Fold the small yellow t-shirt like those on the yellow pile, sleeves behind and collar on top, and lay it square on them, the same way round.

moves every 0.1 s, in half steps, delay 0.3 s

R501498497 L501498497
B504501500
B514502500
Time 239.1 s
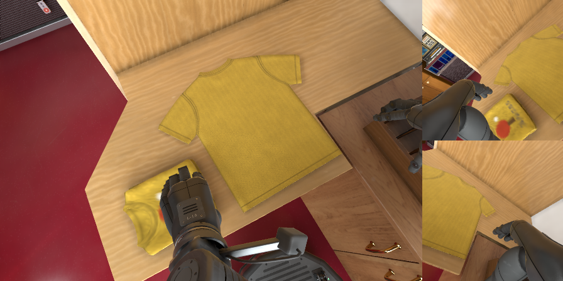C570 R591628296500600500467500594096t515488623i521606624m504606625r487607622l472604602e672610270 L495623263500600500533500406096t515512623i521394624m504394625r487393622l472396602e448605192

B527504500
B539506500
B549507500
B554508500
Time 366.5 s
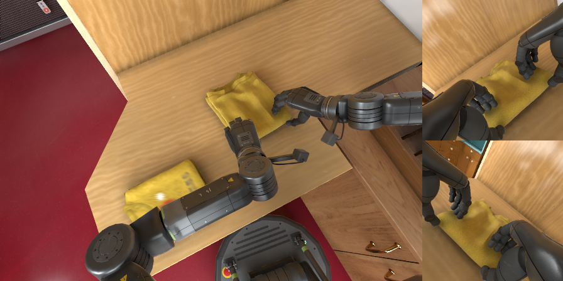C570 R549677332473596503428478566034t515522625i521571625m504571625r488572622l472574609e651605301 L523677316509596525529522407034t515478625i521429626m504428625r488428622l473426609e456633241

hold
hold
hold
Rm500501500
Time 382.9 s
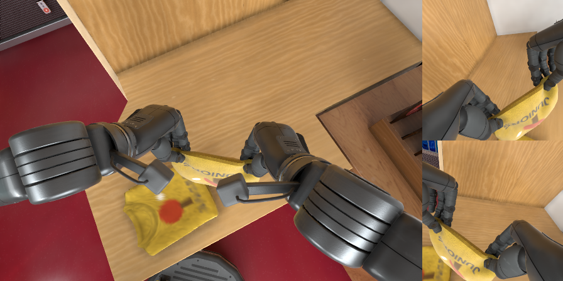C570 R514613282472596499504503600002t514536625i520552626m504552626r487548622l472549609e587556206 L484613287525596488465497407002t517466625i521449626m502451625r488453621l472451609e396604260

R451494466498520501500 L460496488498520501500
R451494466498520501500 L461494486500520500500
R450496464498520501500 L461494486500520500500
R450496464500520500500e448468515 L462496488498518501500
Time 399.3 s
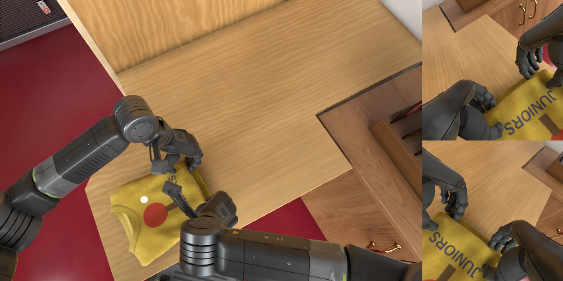C570 R493667266462593500573530562031t515527623i521571625m504573625r488570621l472572609e566594232 L477666291480592467410470469030t515473624i521429625m504427625r488427622l472426609e404623255

R498508494512498482500r500499500l500499500e472516510 L497506497509502481500
R498506496510498483500e474524506 L498506496507502482500
R500506496508500488500 L498506496507502486500
R501502497507500491500t499495501i500502500m500502500r500507500l500507500 L500504496504502490500
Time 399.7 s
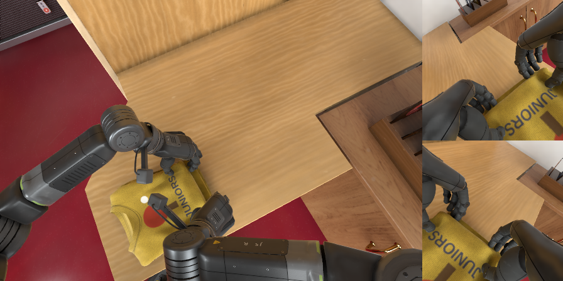C570 R493668266474596507575515565031t515526624i521571625m504572625r488568621l472570609e560594235 L477668291492596475406485469038t515480625i521427625m504426625r488426622l472424609e396626252

R501504497t499494501 L501502497502500495500
Rt499494501
Rt499494501 Lt499499499
Rt499494501
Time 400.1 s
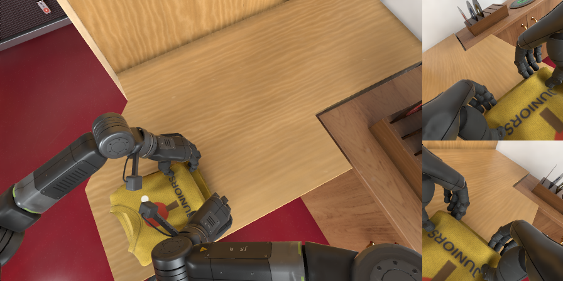C570 R492669266483598513575504566033t516524624i521572625m504572625r488568621l472570610e556597236 L477669291502598479405496470039t516480625i521426625m504426625r488426622l472424609e392629249

R501498497t499494501 L501498497
Lt499499500
Rt498494500
hold
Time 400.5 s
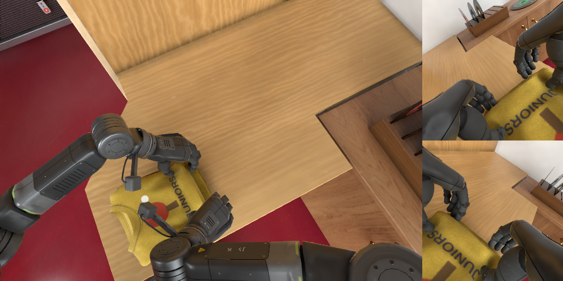C570 R493669266484598514575503566037t516522624i521573625m504574625r488574621l472576609e555597236 L477669291503598479405496470039t515481624i521426625m504426625r488426622l472424609e392629249

Lt499498500
Rt499497500
hold
hold
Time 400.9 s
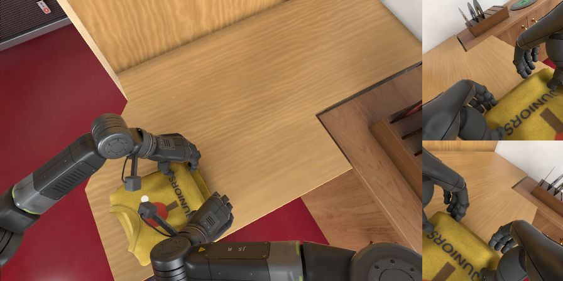C570 R493669266484598514575503566041t515518624i521573625m504574625r488574621l472576609e555597236 L477669291503598479405496470039t515481624i521426625m504426625r488426622l472424609e392629249

Rt499498500
Rt499504500i500496500m500496500r500495500l500496500 Lt500495500i500505500m500505500r500505500l500504500
R498500496t500504500 L497498499
R496500495t500504500m500496500r500495500l500496500 L497498497i500505500r500505500l500504500
R496500495t500504500i500496500m500496500r500495500l500495500 L494498496t500496500i500505500m500505500r500505500l500505500
R498500494t499503500m500496500r500495500l500495500 L496500495t500496500i500505500m500505500r500505500l500505500
R498500494t500503500i500496500m500496500r500495500l500495500 L497500497i500505500r500505500l500505500
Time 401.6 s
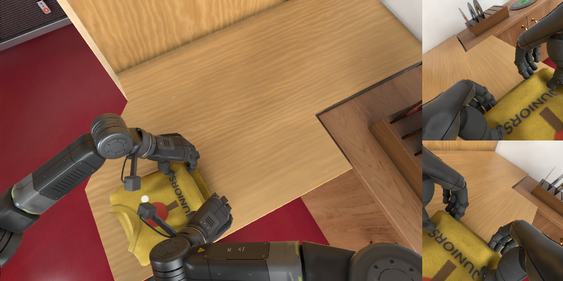C570 R492669266484598513575503566034t516522624i521570625m504570625r488570621l472573609e555597236 L477669291503598479405496470032t515477624i521431625m504430625r488431622l472428609e392629249

R498500494t500503500i500496500m500496500r500495500l500494500 L497498497t499496500i500505500m500505500r500505500l500506500
R496500495t499503500m500496500r500495500l501494500 L496498495t499496500i500505500m500505500r500505500l500506500
R496498495t499503500i500496500m500496500r500495500l501494500 L496498495t499496500i500506500m500505500r500505500l500506500
R496498495t499503500i500496500m500496500r500495500l500494500 L494500496t500495500i500506500m500505500r500505500l500506500
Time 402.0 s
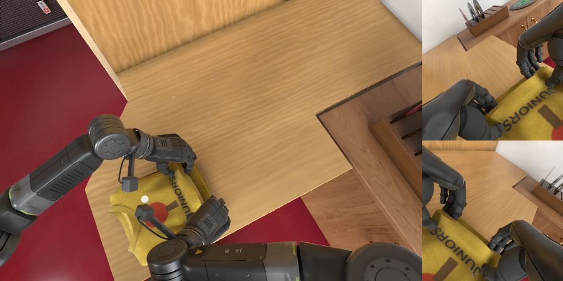C570 R491669265484598513575503566025t516526624i521566625m504566625r488564621l472567609e554598236 L476669291503598479405496470023t516474624i521436626m504435625r488436622l472433610e391629248

R497500493t500503500i500496500m500495500r500495500l500494500 L494500496t500495500i500506500m500505500r500505500l500506500
R497500493t500503500i500496500r500495500l500494500 L494500496t500495500i500507500m500505500r500505500l501506500
R498500494t500503500i500496500m500495500r500495500l500494500 L494500496t500494500i500507499m500505500r500505500l501506500
R496500495t499502501i500495500m500495500r500495500l500494500 L494502496t500494500i500508499m500505500r500505500l500506500
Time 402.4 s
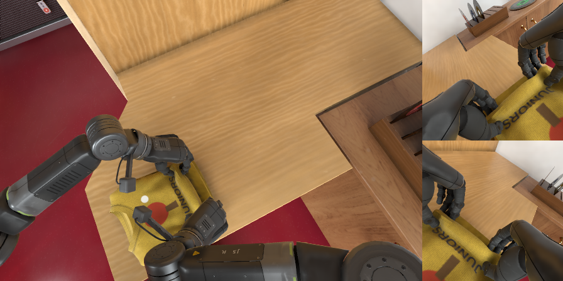C570 R491669264484598513575503566017t515530624i521562625m504561625r488558622l472559610e553598236 L475668291503598479405497470013t515470625i521441626m504441625r488442622l472441610e390629248

Rt499502501i500495500m500495500r500495500l500494500 L494502496t500493500i500509498m500506500r500505500l500506500
Rt499503501i500494500m500495500r500495500 Lt500497499m500507499r500506500
Rt499505500i500493499m500494499r500495500 Li499504499m500508499
Rt499506500i500492499m500493499 Lt500487497i499508498m500504498
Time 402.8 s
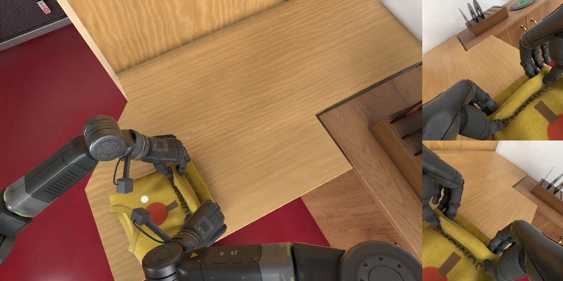C570 R490669263484598514575503566009t516534624i521558626m504556626r488552622l472552610e553598236 L474668290503598479405497470007t515467626i522445627m504445626r487448622l472448610e389629247

R498500496t499504499i500491498m500493499 Lt501475492i498513495m501506496
Rt499506499i500495499m500497499 Lt503465486i498519492m501508494
Rt501518494i499489496m501493496 Lt503464484i497520491m501510494
Rt502529489i498484494m501491495 Li498521491
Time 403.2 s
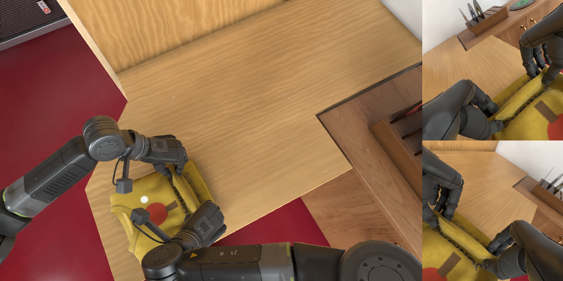C570 R490669264484598514575503566005t516534626i521556627m503553627r487548623l472549610e553598236 L473668290503598479405497470005t516468626i522448626m504448627r487453622l472451610e389629247

R501502497t503536484i498480491m501488494
hold
hold
hold
Ri501479491
